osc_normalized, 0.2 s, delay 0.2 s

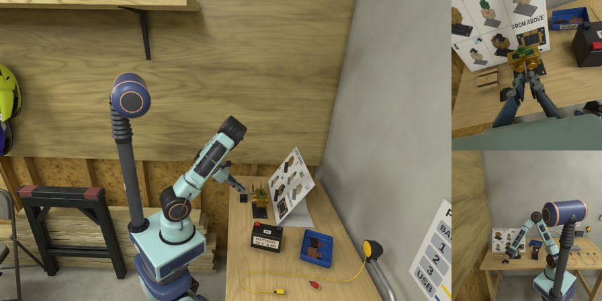R 467 72 987, 55 -51 -66, -68 -73 0, 12. Camera -343 -733 1781, 58 68 -44, 76 -64 2

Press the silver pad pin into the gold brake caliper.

[0.025, -0.028, 0.000, -0.001, 0.000, 0.014, 1.00]
